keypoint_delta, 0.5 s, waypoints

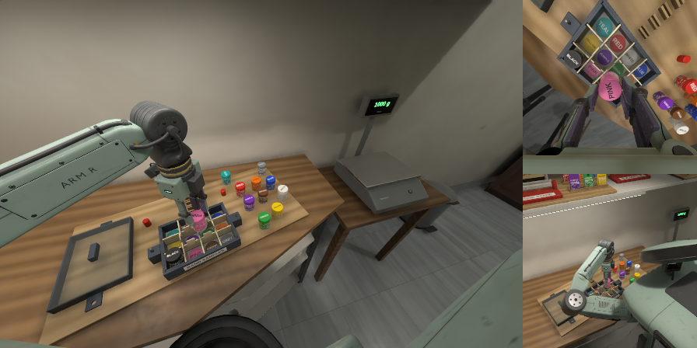R -176 374 290, 0 100 0, 28 0 96, 37. Base. Camera 1354, 0 64 77, 100 0 0

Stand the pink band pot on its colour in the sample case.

R485514455500499502498500493 B500500500
